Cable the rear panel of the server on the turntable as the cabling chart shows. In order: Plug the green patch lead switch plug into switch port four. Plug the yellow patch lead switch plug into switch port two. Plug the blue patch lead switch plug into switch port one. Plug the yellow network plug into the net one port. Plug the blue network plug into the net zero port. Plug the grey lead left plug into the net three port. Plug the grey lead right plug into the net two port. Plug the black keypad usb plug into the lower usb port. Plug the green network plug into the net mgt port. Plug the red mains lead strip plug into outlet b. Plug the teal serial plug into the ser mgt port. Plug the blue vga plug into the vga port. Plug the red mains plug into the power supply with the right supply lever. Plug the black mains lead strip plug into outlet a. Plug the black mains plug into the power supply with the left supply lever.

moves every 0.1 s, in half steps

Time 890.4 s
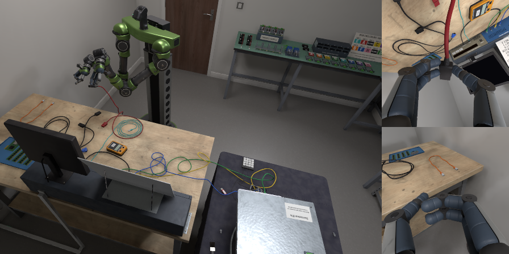C545 R277781647440542432425501567003t500458645i512479603m488478603e361814713 L356730567476570433566461436019t500519644i512483646m488483646e389777627

B529534536
B535540543
B538546549
B540549553
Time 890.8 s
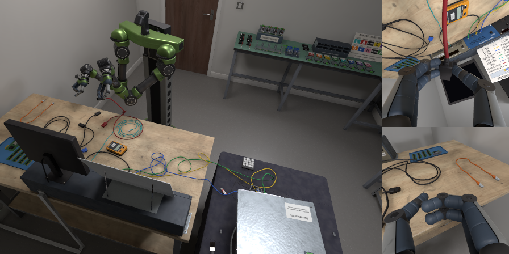C545 R292781603449542425417500556003t500458645i512479603m488478603e365814683 L380730534486570430574461445019t500519644i512483646m488483646e404777601

B542551555
B541550555
B540548552
B536544548
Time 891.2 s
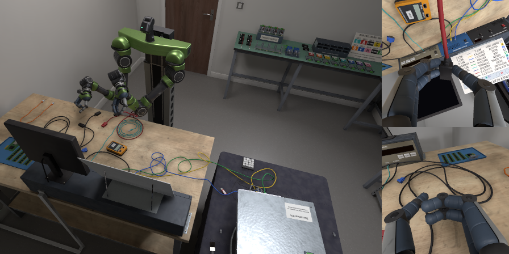C545 R316780556462542418409500542003t500458645i512479603m488478603e376814647 L415730502497570429582462458019t500519644i512483646m488483646e427777572

R501498506500500500500 B532538542
B526531534
B520522525
B512513515
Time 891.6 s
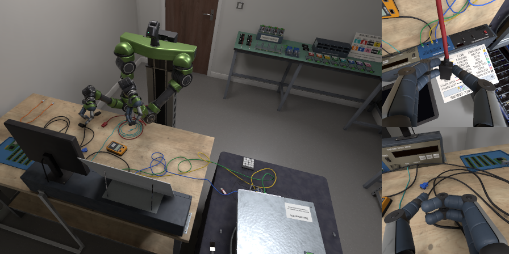C545 R334780531469542415406500534003t500458645i512479603m488478603e386814624 L437730486503571429586462466019t500519644i512483646m488483646e444777555

hold
hold
hold
hold
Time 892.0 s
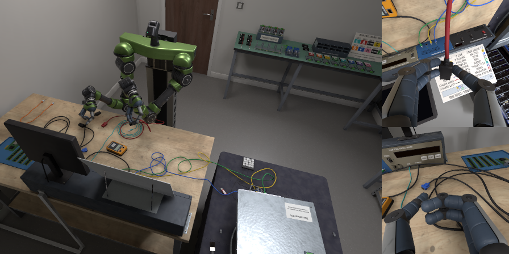C545 R334780531470542414406501533003t500458645i512479603m488478603e387814622 L437730487504570429586461466019t500519644i512483646m488483646e446777554

hold
hold
hold
hold
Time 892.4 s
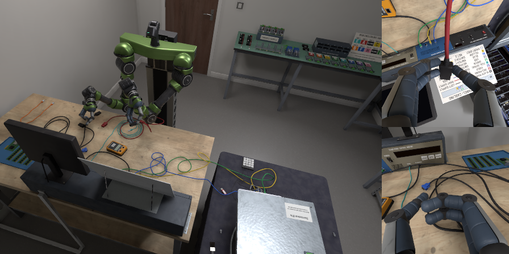C545 R334781530470542415406500533003t500458645i512479603m488478603e387814622 L437730486504570429586461466019t500519644i512483646m488483646e446777554

hold
hold
hold
Lt500472487i500528487m500526487
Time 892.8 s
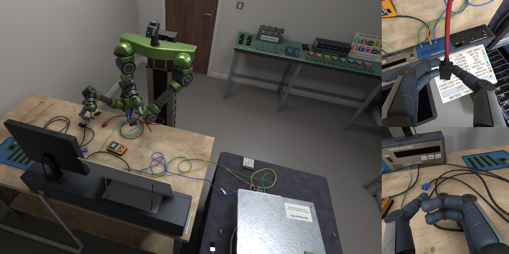C545 R334781530470542415406500533003t500458645i512479603m488478603e387814622 L437730486503570429586461466019t500519644i512483646m488483646e446777554

hold
L504500501
L518516486506500503500
L538540463517500506500
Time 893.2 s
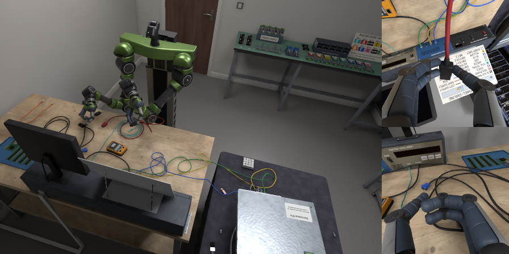C545 R334781531470542415406500533003t500458645i512479603m488478603e387814622 L438731485503571430586463466019t500520644i512483646m488483646e447777553

L561568438527498509500
L579588420535498510500
L590602412539498509500
L596610410540500511500
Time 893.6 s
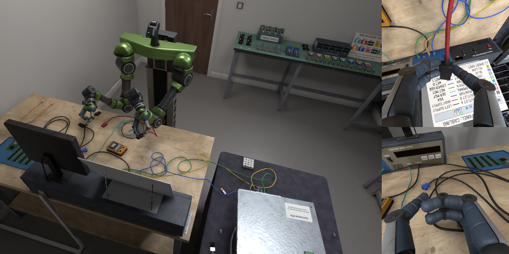C545 R334781530470542415406500533003t500458645i512479603m488478603e387814622 L449745473500583444588474461019t500520644i512483646m488484646e457779545

R502498502 L598612411540498511500
L600614413538498511500
L603616417538494513500
L605616419538492517500
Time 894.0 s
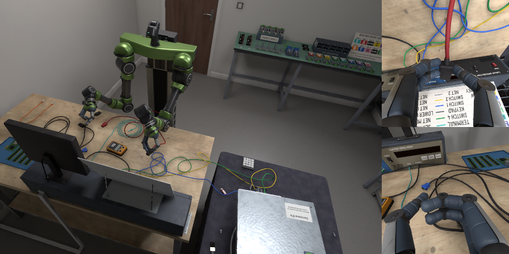C545 R334781530470542415406500533003t500458645i512479603m488478603e387814622 L465764459495593463590488458019t500520644i512483646m488484646e472781537

L601612419537488520500
L590608416533486522500
L564598415524488517500
L536588419
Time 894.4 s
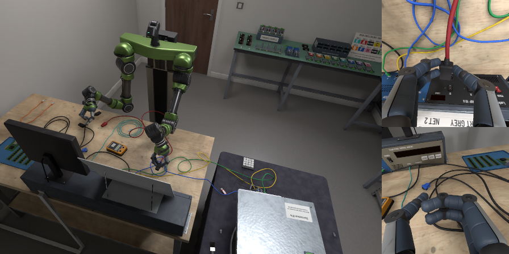C545 R334780530470542415406500533003t500458645i512479603m488478603e387814622 L477781446487597480593505464019t500520644i512483646m488484646e485779531

L511578422
L493568426
L485564431
L484558435
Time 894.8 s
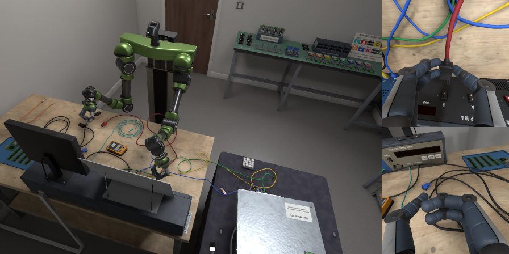C545 R334781530470542415406500533003t500458645i512479603m488478603e387814622 L477793434486597482593507465019t500520644i512483646m488484646e486775527

L485550443
L488538455
L490524471
L496512484
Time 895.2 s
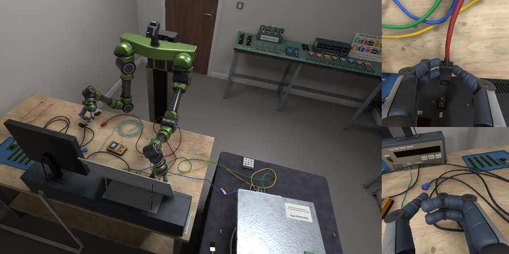C545 R334781530470542415406500533003t500458645i512479603m488478603e387814622 L475799427486597481593507465019t500520644i512483646m488484646e486770524

hold
hold
hold
L500498502
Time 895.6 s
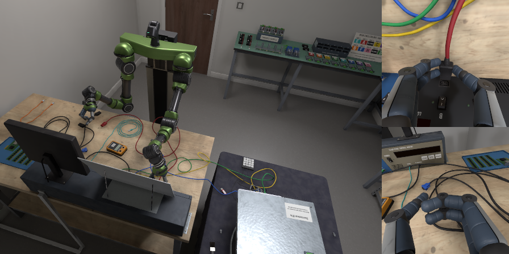C545 R334781530470542415406500533003t500458645i512479603m488478603e387814622 L475799426486597481593506465019t500520644i512483646m488484646e486770524

hold
hold
hold
L498498502
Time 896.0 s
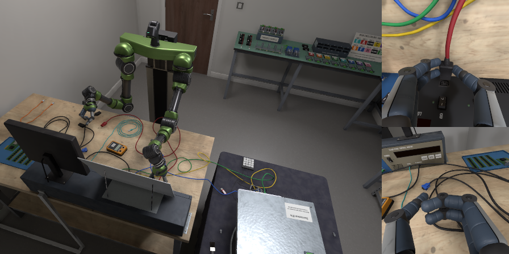C545 R334781530470542415406500533003t500458645i512479603m488478603e387814622 L475799427486597481593506465019t500520644i512483646m488484646e485770524

hold
hold
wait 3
L500498500
L497500494
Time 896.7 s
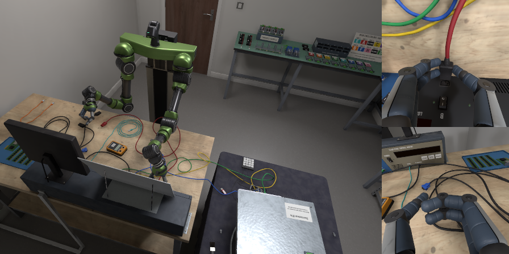C545 R334781530470542415406500533003t500458645i512479603m488478603e387814622 L475799426486597481593506465019t500520644i512483646m488484646e485770524

L497500490
L497502488502500500500
L497500488
L495500489
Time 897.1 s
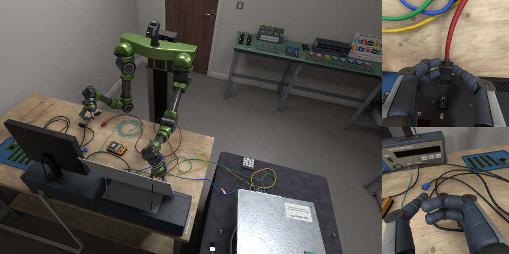C545 R334781530470542415406500533003t500458645i512479603m488478603e387814622 L474800425486597481593506465019t500520644i512483646m488484646e485767523

L494500487500502498500
L494500487
L496500486
L497502488
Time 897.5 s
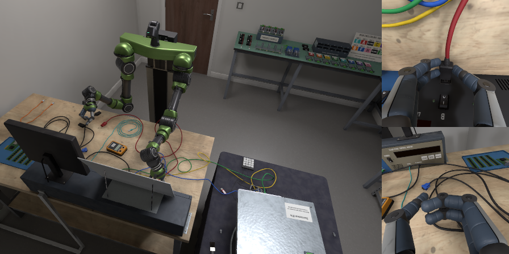C545 R334781530470542415406500533003t500458645i512479603m488478603e387814622 L473800422487597482593506464019t500520644i512483646m488484646e484764521

L497500488500500500500
hold
hold
hold
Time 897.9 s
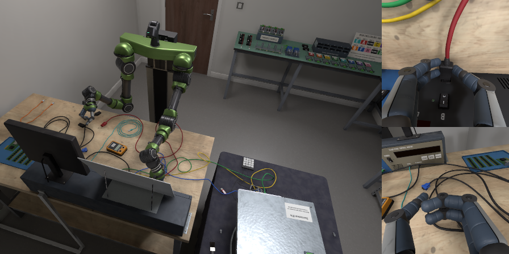C545 R334781530470542415406500533003t500458645i512479603m488478603e387814622 L472801421487598482593506464019t500520644i512483646m488484646e484761520

hold
L500498500500500498500
L498498498
L496500497
L497502494
